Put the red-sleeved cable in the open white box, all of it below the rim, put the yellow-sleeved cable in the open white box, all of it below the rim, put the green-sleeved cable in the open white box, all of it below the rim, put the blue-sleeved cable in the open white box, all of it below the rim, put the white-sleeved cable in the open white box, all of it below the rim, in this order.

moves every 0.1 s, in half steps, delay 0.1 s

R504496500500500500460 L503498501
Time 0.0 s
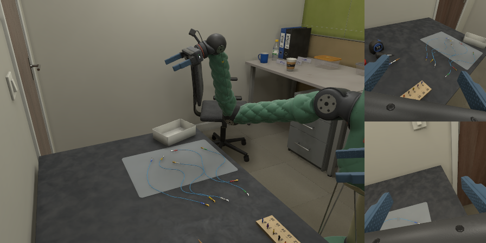C524 R487568543410533471469499595110e571655617 L590595392414529542545506589110e693675311

R514504487501500495460
R528514469505498485460
R543524451511496475460
R555532440514494469470
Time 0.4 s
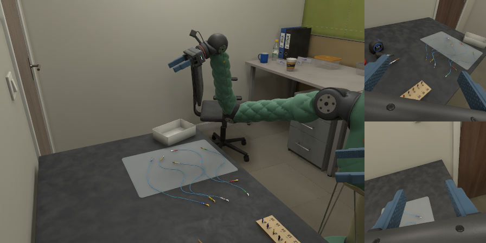C524 R492572537414542471468499595043e571649620 L590595392414529542545506589110e693675311

R561540434515494466500
R563544433516494463500
R563546433516492463500
R561546434516492463500 L503496498
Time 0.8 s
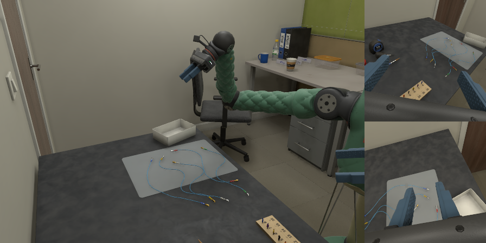C524 R504581523429565474463497593034e570630626 L590595392414529542545506589110e693675311

R557546439514494464500
R555544447511494468500
R552544451511494471500
R552550446507494477500e537342516 L503498501
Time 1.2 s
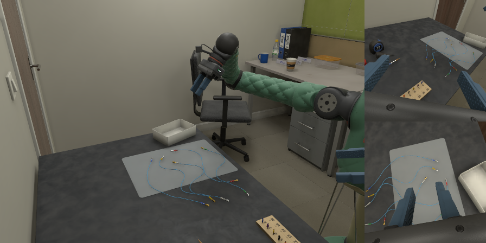C524 R515592512447582479459497591034e576600632 L590595392414529542545506589110e693675311

R559556438506496483500e527352498
R561570430504496484500e511368480
R561574430504496486500
R557576434503498489500
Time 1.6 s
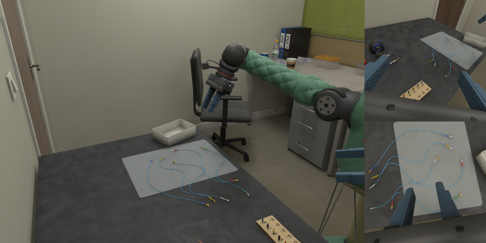C524 R526606498457588482457498590034e580573630 L590595392414529542545506589110e693675311

R556578437503498489500
R554582438504496486500
R553586439504496486500
R551586440504496486500
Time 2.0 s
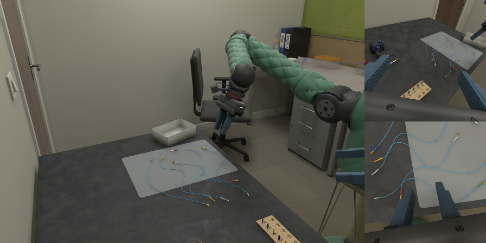C524 R536623486465592485456498590034e575554618 L590595392414529541545506589110e693675311

R553586439503496489500
R553580439503496489500
R550570443503498489500
R542552452501498490500
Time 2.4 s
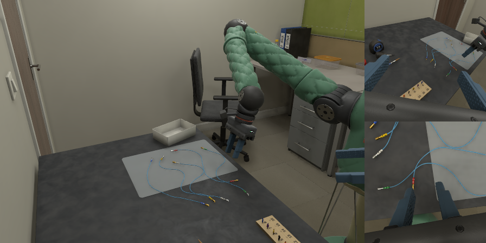C524 R546641474473595488455499589034e565541598 L590595392414529541545506589110e692675311

R531532466
R518514483498498497500
R509502495
Re490506492
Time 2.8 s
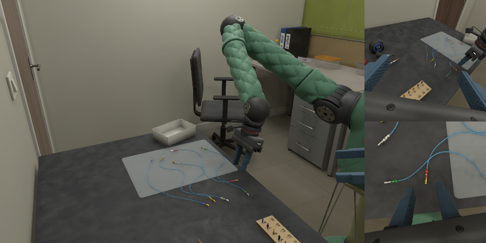C524 R550646469476596487454500589034e561538591 L590595392414529542545506589110e692675311

hold
hold
R502498499
hold
R504494500
